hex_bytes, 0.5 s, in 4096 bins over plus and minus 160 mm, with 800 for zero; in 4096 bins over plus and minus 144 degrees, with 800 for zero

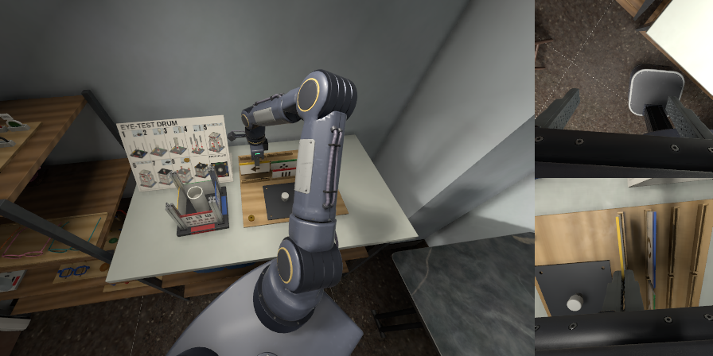R -43 622 568, 0 100 0, -14 0 99, 2. L -548 428 36, 0 100 0, 74 0 67, 110. Base. Head -42 52. Camera 1601, 0 79 61, 100 0 0

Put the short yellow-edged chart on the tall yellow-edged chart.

B1C6BC339802802923FFF800800800800800800000800800800800800
